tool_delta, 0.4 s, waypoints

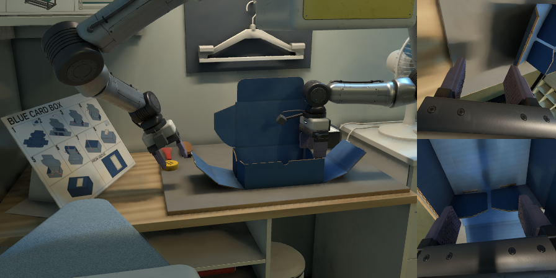R 316 378 1149, 0 100 0, -18 1 98, 90. L -109 378 1082, 44 90 5, 90 -44 6, 60. Base. Camera 479, 0 28 96, 100 2 0

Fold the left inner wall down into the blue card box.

R498497512500500500501 L505527549486503490500 B500500500
